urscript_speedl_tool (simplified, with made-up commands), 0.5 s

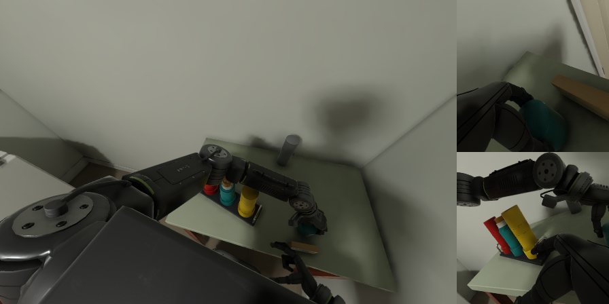R 137 574 26, -92 34 21, 22 0 98, 77, tips 13 -6 105, 20 84 105, 5 84 105, -8 34 55, -18 32 50. L 307 638 138, 0 100 0, -90 0 43, 56, tips 13 -3 105, 20 -72 106, 6 -71 106, -8 -34 55, -18 -33 50. Base. Head 23 52. Camera 676, 0 78 62, 100 0 0

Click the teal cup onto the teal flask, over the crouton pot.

right: speedl(in_tool([0.000, 0.000, 0.000, 0.00, 0.00, 0.00]), a=5)
right: rq_move(12)
right: set_thumb([0.000, 0.000, 0.000])
right: set_index([0.000, 0.000, 0.000])
right: set_middle([0.000, 0.000, 0.000])
right: set_ring([0.000, 0.000, 0.000])
right: set_little([0.000, 0.000, 0.000])
left: speedl(in_tool([0.001, -0.002, -0.001, 0.00, 0.00, -0.01]), a=5)
left: rq_move(135)
left: set_thumb([0.002, -0.036, -0.002])
left: set_index([-0.002, 0.015, -0.002])
left: set_middle([0.000, 0.014, -0.004])
left: set_ring([0.000, 0.000, -0.005])
left: set_little([0.000, 0.000, -0.003])
set_base([0.000, 0.000, 0.000])
set_head([0.00, 0.00])
